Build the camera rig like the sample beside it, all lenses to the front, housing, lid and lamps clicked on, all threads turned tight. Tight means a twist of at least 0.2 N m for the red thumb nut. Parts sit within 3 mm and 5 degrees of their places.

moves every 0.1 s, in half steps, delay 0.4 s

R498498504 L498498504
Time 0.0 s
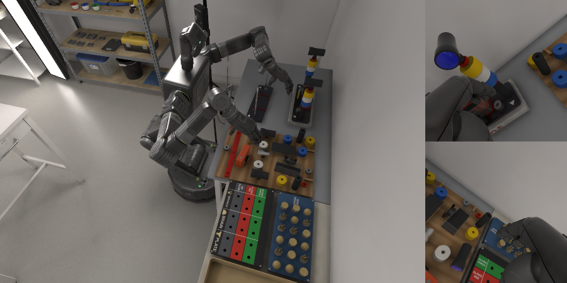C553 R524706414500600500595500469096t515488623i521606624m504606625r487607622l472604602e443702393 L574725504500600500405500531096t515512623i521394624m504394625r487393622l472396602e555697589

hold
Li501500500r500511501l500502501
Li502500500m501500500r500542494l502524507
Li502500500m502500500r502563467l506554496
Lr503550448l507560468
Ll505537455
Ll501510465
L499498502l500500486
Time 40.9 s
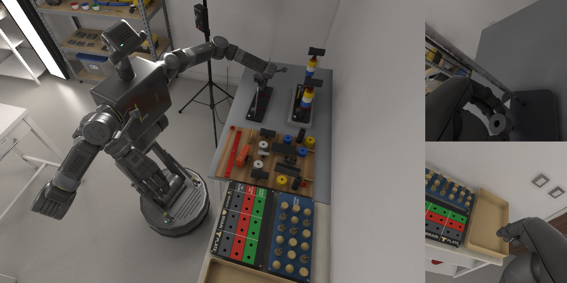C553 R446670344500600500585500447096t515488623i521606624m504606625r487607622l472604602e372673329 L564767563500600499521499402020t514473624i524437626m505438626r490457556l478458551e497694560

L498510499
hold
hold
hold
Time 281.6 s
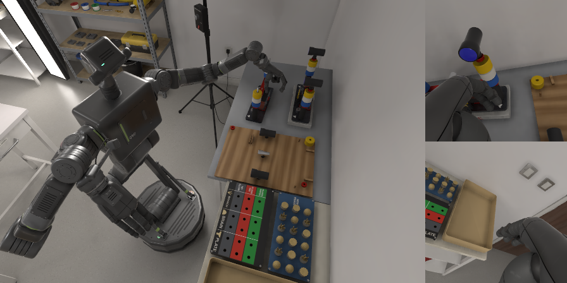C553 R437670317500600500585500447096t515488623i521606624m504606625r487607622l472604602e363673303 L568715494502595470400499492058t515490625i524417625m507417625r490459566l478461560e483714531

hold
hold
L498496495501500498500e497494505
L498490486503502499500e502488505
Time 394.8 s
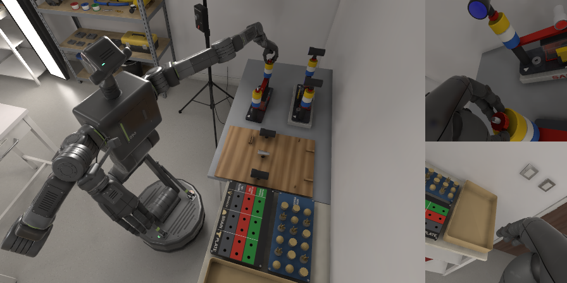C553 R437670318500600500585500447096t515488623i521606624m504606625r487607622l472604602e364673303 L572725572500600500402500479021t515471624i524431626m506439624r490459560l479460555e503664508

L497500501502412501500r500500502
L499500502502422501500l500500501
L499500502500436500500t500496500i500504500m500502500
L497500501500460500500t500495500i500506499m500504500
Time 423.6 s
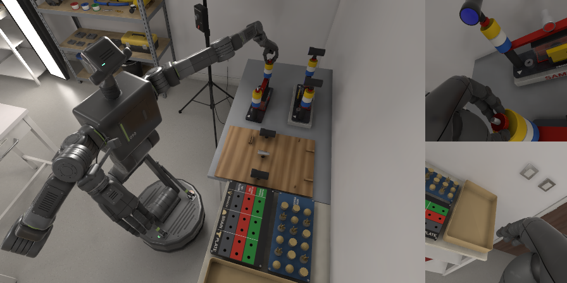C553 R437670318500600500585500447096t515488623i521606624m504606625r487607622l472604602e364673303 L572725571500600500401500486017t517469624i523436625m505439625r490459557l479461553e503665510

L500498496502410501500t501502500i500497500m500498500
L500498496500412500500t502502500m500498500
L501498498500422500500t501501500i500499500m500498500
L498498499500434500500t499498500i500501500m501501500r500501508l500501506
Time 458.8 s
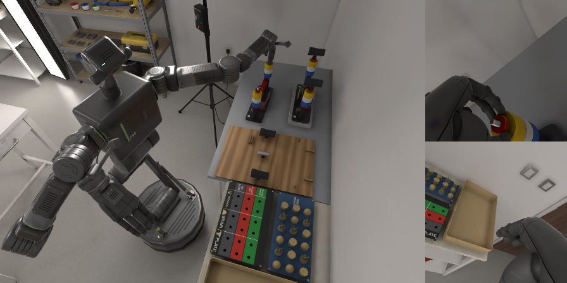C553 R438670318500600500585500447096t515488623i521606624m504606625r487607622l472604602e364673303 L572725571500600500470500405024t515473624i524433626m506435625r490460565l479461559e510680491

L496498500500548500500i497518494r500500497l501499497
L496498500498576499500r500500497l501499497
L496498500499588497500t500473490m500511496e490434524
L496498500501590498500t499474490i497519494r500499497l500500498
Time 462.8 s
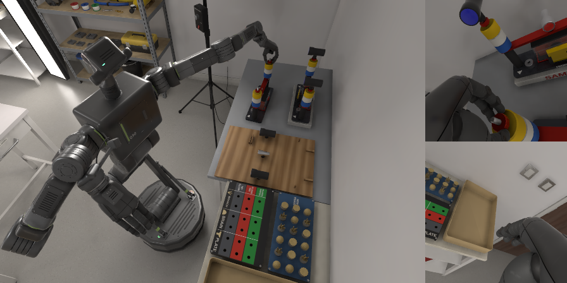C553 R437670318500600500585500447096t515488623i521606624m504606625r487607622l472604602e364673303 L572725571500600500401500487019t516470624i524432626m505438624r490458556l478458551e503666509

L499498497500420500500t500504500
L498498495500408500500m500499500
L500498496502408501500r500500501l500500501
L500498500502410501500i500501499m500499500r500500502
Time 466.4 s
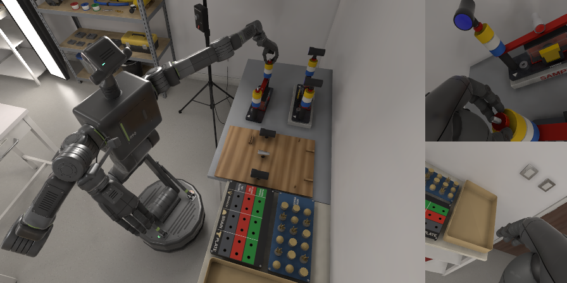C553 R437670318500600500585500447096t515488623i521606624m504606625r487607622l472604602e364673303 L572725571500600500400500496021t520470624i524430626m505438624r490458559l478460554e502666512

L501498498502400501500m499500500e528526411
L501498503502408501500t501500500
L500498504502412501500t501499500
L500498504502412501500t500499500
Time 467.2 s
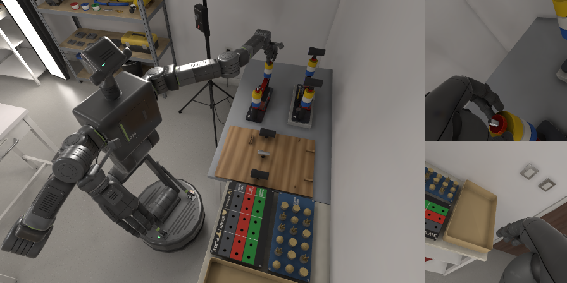C553 R438670318500600500585500447096t515488623i521606624m504606625r487607622l472604602e364673303 L573725570500600499446499416029t519475624i524428626m505433624r490458559l478460554e509673491

Li499500499m500505500
Lt500495499i499506498m500502499
L497498496498518499500t501483496i498512497m499506497r500499498l500500498
L497498496498550499500t502473492i498517495m499511495r500500497l501500497e498464486
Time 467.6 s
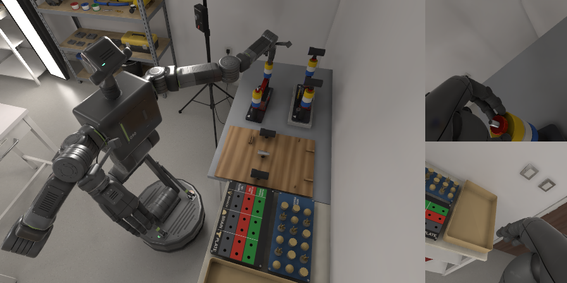C553 R438670318500600500585500447096t515488623i521606624m504606625r487607622l472604602e364673303 L573725571499600500471500404025t515476624i524436626m506436625r490460566l479461559e509680492

L496498496499576497500t503472490i497519494m499513494r500500497
L495498493499586497500t502472490i497520493r500500497l501499497
L496498494500590500500t498474490i496521492r500500497
L496498494500596500500t495476490i496523491r500500497l500500498e476450571
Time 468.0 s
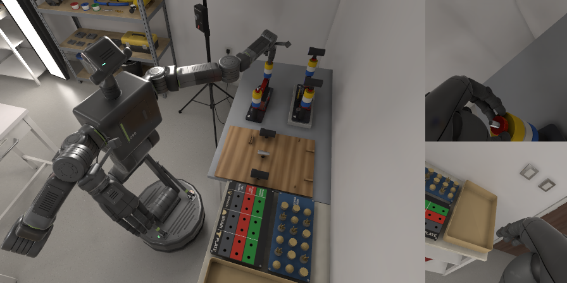C553 R438670318500600500585500447096t515488623i521606624m504606625r487607622l472604602e364673303 L573725571499600500462499407020t516472624i524436626m506438624r490460565l478461558e510679492

L495498493498594499500t492476490m501511495r500500497l500500498
L493498496498568499500
L493496496500540500500t489478491r500499497l500499498
L493496496
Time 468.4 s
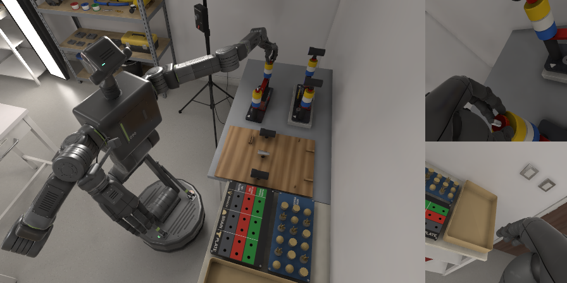C553 R438670318500600500585500447096t515488623i521606624m504606625r487607622l472604602e364673303 L573725571500600500416500446015t523468623i524435626m505440624r490460561l479460555e508668495

L494496495497508501500t485478491l500499498
L495496497t484478491r499499499
hold
Lt483478491i498520493r499498499
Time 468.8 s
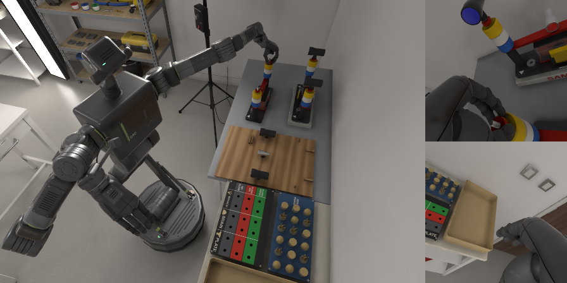C553 R438670318500600500585500447096t515488623i521606624m504606625r487607622l472604602e364673303 L573725571500600501401500484013t526467623i523437626m505441624r490459558l479460553e504664507

Lt489482494i498515495m500507497
Lt495494498i499505498m500502499r501500500
L495498497500504500500t501500500i499499500m500499500r500501500
Lt500501500i499498500
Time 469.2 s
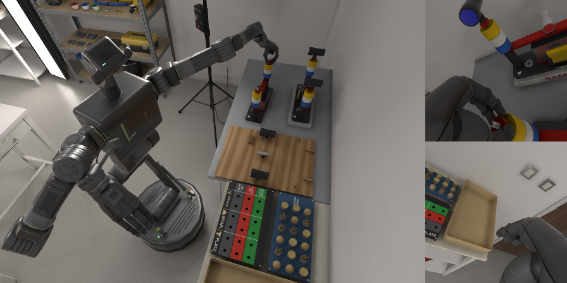C553 R438670318500600500585500447096t515488623i521606624m504606625r487607622l472604602e364673303 L572725570500600500401500485013t525468623i523437626m505441624r490458556l478459551e503664508

L496496498t499502500i499498500m500498500
L496496498500500500500t498503500i499497500m500498500
L497498496500492500500t497506500i500494499m501494500r500501502l500501501
L498498495499458502500t492508501i500495499m501492500r500501504e513492455
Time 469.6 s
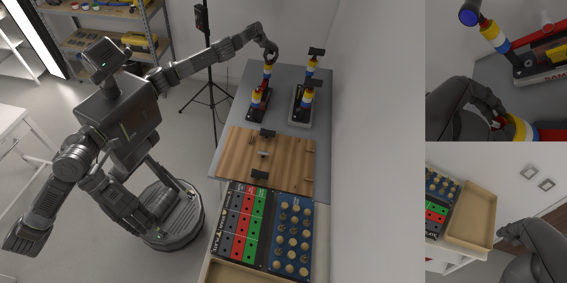C553 R437670318500600500585500447096t515488623i521606624m504606625r487607622l472604602e364673303 L572725570500600500401500486015t527468623i524436626m505440624r490458556l478459551e503664508

L499498497499422502500t492505501i501498500m502492501l501501505
L499496497502408501500t492503501m501497501r500500506l501501504
L501496498502410501500t496500501
L502498501502412501500r500500504l500500502
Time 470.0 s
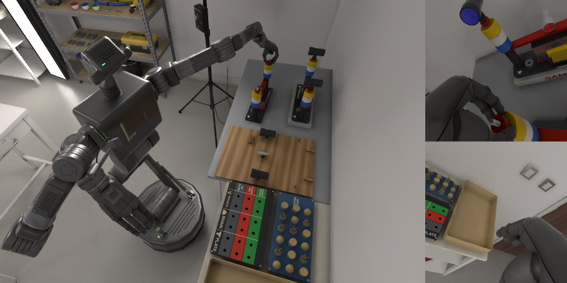C553 R437670318500600500585500447096t515488623i521606624m504606625r487607622l472604602e364673303 L572725570500600499402500481024t524473623i523431625m505435624r490459557l478459552e503664508

L501498503500414500500l500500502
L501498503501424498500t499496500i500505500m500503501r500500502l500500503
L499498502501452498500t499494500i500506500m500509501
L497498501500480500500i500507500m500505500
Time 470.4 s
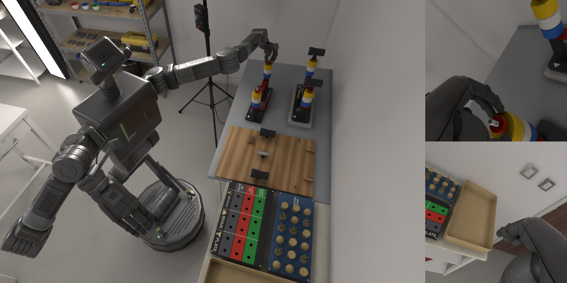C553 R437670318500600500585500447096t515488623i521606624m504606625r487607622l472604602e364673303 L572725570500600499432499427031t516477624i524430626m506430625r490459563l479461556e508669492

Lt500499500i500506500m500506500
Lt501491498i499504499m500504498
Lt502479494i498508497m499510496r500500497l501500498
L498500499498512499500t503469488i498512495m499514493
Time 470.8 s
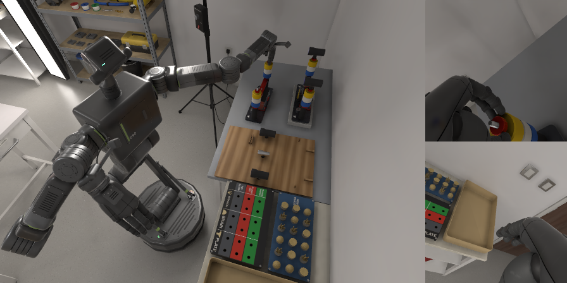C553 R438670318500600500585500447096t515488623i521606624m504606625r487607622l472604602e364673303 L572725570500600500469500405023t515473625i524435626m507436626r490460566l478461559e510679490

L496500498498542499500t503469487i498512495m499514493r500500497l501500497
L496498498498570499500t502470488i498513495m499516493r500500497
L496498498501584498500t499471488l500500498e493438514
L496498498501588498500t496472488i498513495m500516493r500500497l500500498
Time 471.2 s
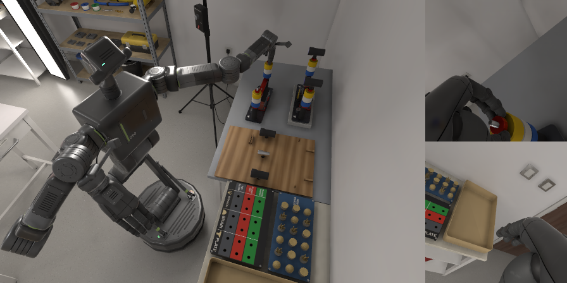C553 R437670318500600500585500447096t515488623i521606624m504606625r487607622l472604602e364673303 L572725570500600500470500405017t516470624i523439625m506437625r490459564l479461558e510680491

L496498498500592500500t492472488l500499498
L494498499500598500500t491473489r500499497l500499498
L493496501501590498500e471484590
L493496501501562498500t489476490i498509497m502514494r500499498l500499498
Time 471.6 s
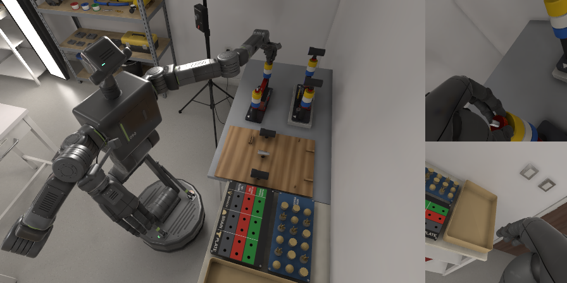C553 R437670318500600500585500447096t515488623i521606624m504606625r487607622l472604602e364673303 L572725570500600500429500430013t523467624i523440625m504439625r490460561l479460555e509672491

L493496501500532500500t485480491i499509497m502513494r500499498
Lt483483492i499507498m501512495
Lt485486493i500502499m500509496r500499499l500499499
L494496508502502501500t487488495i500498501m500508497
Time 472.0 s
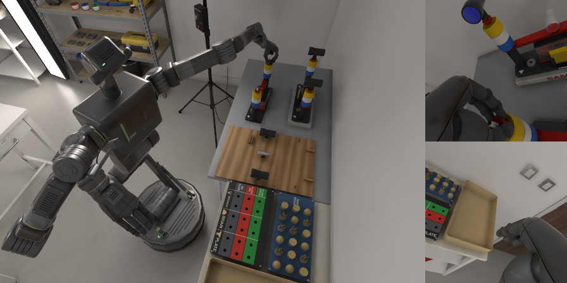C553 R438670318500600500585500447096t515488623i521606624m504606625r487607622l472604602e364673303 L572725570500600500401500486007t526463623i523443624m504439625r490459558l478459553e504665505

Lt488490496i501497501r499499499
Lt488491496
Lt493495498m500505498
Lt499499500i499501500m500501500r501500500
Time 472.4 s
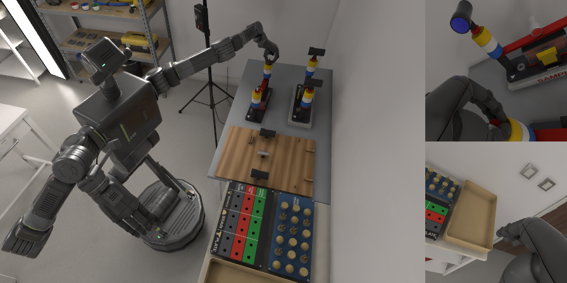C553 R438670317500600500585500447096t515488623i521606624m504606625r487607622l472604602e364673303 L572725568500600500400500495006t521463623i523447623m506438625r490458556l478458551e503665509

Lt500501500m500499500
Lt498501500i500500499m500498500
Lt497502499i500499499
L492498507t497502500i500498500m500498500
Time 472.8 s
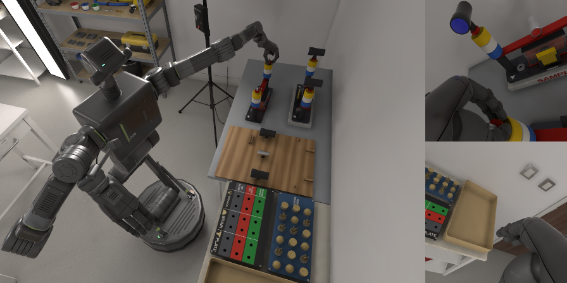C553 R438670318500600500585500447096t515488623i521606624m504606625r487607622l472604602e364673303 L572725568501600500400501496008t522464623i524444624m507438625r490457556l478458551e503665510

L492498507499478502500t494509501i500491501m500494500r499501502l501502502
L495500506499436502500t492511501i500488501r500502506l500501503
L498500504501406503500t490511501i500488501r499500505l500502506e529506410
L498498499501402503500t495504500r500501503l500501503
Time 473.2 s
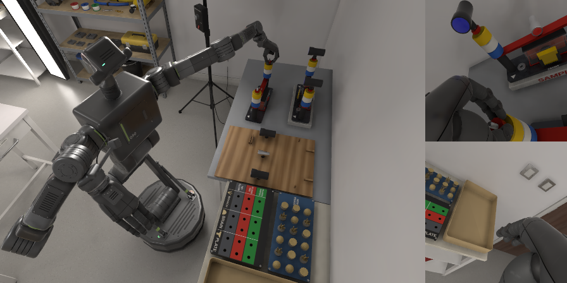C553 R438670318500600500585500447096t515488623i521606624m504606625r487607622l472604602e364673303 L572725569500600500400500496012t524466623i523442624m507436625r491457556l478458551e503665510

L498498499502408501500t499500500i500499500m499498500r500500502l500500502
L500498500502412501500t501498500i500502500r500500502l500500502
L502498501500414500500r500500502
L501498503500426500500t501496500i500503500m500504500r500501504l501501503
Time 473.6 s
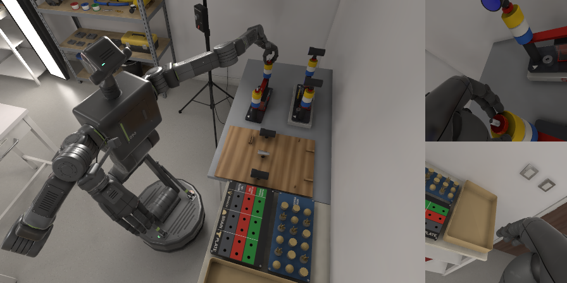C553 R437670318500600500585500447096t515488623i521606624m504606625r487607622l472604602e364673303 L572725570500600499413499451033t515478624i523429625m507431625r490458561l478460555e506665499

L498498504500456500500t500490500i500508500m500510500r500501503
L496498503500484500500t500499500i500501500m501500500
L496498498500496500500t501490498i500504499m500502499r500500499l500500499
Lt502479493i499508497m500506496r500500497l500500497
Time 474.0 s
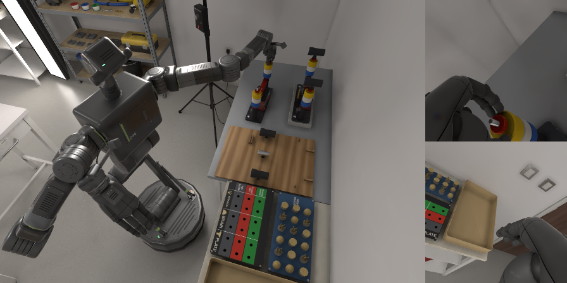C553 R438670318500600500585500447096t515488623i521606624m504606625r487607622l472604602e364673303 L572725570500600500458500409031t515476624i523430625m506429625r490459564l478460558e510676489

Lt503471489i498513496m499512495l501500497
L499498502500514500500r500500497
L499498502498546499500t503473489i498513496m499512496r500500497l501499498e497464492
L497498501499574497500l500500498
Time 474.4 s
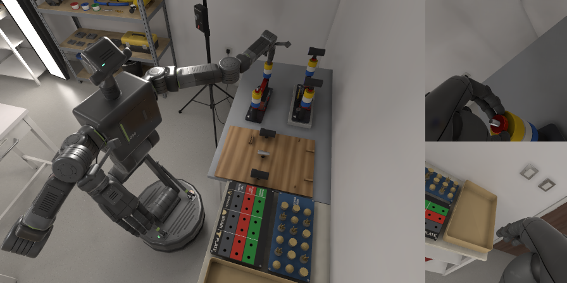C553 R437670318500600500585500447096t515488623i521606624m504606625r487607622l472604602e364673303 L572725570500600500470500405021t515471624i523435625m506434624r490460565l479461559e510680490

L497498501501586498500t501473489r500500497l500500498
L497498501501588498500t499474489i499513496l500500498
L498498499500592500500t496474489m501508496r500499497l500499498e477448569
L499498497500600500500t492475490i499514495m501507497l500499498
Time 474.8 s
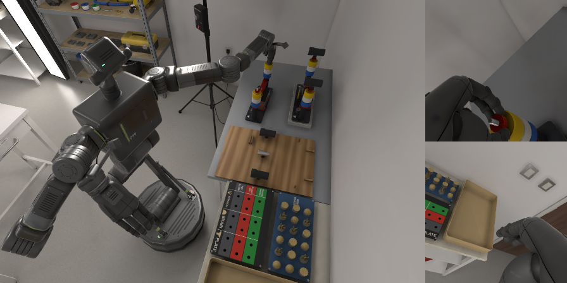C553 R438670318500600500585500447096t515488623i521606624m504606625r487607622l472604602e364673303 L572725570499600499452499412017t517468623i523437624m505437624r490460561l479460555e510677490

L500496496500588500500t489476490i498515495r500499498
L496496498501558498500
L496496500500530500500t487479491i498510497m501510496r499499499l500499499
hold
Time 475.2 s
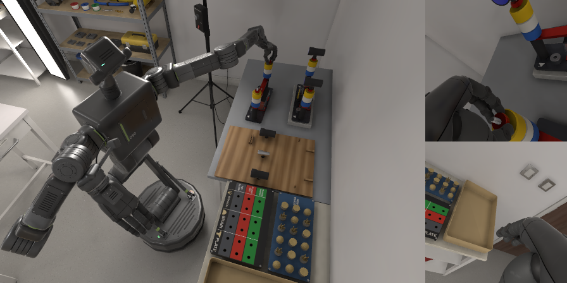C553 R437670318500600500585500447096t515488623i521606624m504606625r487607622l472604602e364673303 L571725570499600500409499459013t525465623i523436625m504439623r490459558l479460553e507666497

Lt488479490i500505498m501512495r500499499l500499499
hold
hold
L496496509502500501500t493490496i499502499m500506497
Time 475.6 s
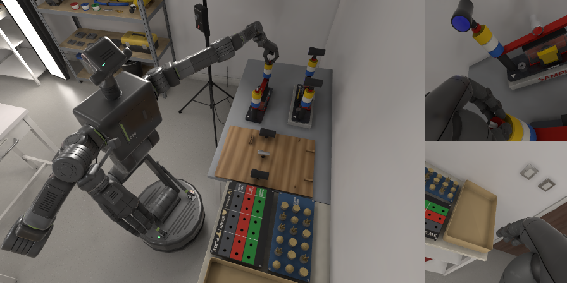C553 R437670318500600500585500447096t515488623i521606624m504606625r487607622l472604602e364673303 L572725569500600499400500495009t522464623i522443623m505437624r490458557l478459551e503665510

Lt500501500i499500500m499500500
Li500499500m499499500
L494498508t499501500i500498500m500498500
Lt498501500i500498500m500498500
L493498505500490500500t497502500i500497500m500497500
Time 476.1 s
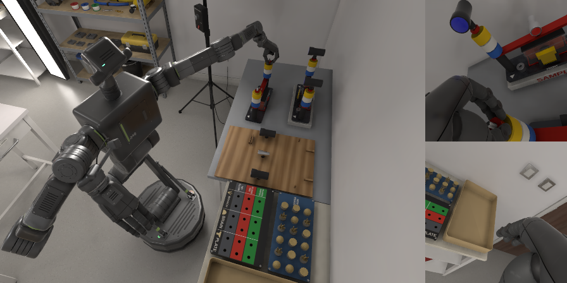C553 R437670318500600500585500447096t515488623i521606624m504606625r487607622l472604602e364673303 L572725569500600499400500496009t521464623i523443623m506437624r490458556l478458551e503665510

L495498506500454500500t494508500i500493501m500496500r499500503l500501501
L496498504501414503500t492510501i500490502m501497501r500501504l501502505e529498414
L497498501501402503500t490510501i500490502r500503505l500502504
L499498497502406501500t495504501i501494501r500501505l501502504
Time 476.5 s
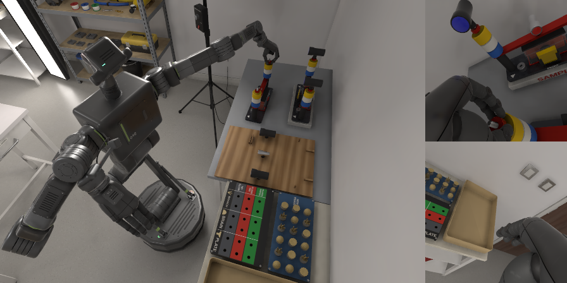C553 R438670318500600500585500447096t515488623i521606624m504606625r487607622l472604602e364673303 L572725569500600500400500495014t523467623i523440623m506434624r490458556l478458551e502665511

L500498500502410501500t499500500i501500500m500499500r500500504l500501504
L499498502502414501500t501498500r500499503
L499498502500418500500t501497500i500502500m500502500r500500503l500500503e504554491
L497500501500444500500t501492500i500506500m500508500
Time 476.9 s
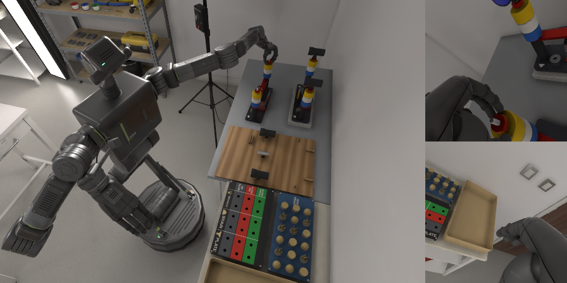C553 R437670318500600500585500447096t515488623i521606624m504606625r487607622l472604602e364673303 L571725570500600499418499442032t514477624i523429625m506431625r490460561l478460555e507665497

L497498501500474500500i500508500m500507500
Lt501493498i499504499m500502499l501499500
Lt502482494i498509497m500506496r500500497l501499498
Lt503472489i497514495m499511494
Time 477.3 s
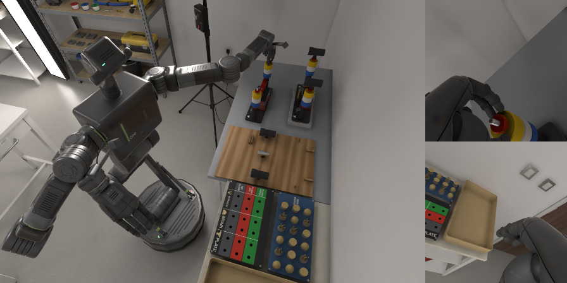C553 R438670318500600500585500447096t515488623i521606624m504606625r487607622l472604602e364673303 L572725570500600500465500406029t515475624i524430625m506432625r490460565l478461559e510677489

L498498499500504500500t503472489i498516495m499512495r500500497l501500497
L498498499500532500500i498517495r500500497
L498498499498564499500t504472489r500500497l500500498e496450496
L498496499498580499500i498511496m500512495r500500497l500500498
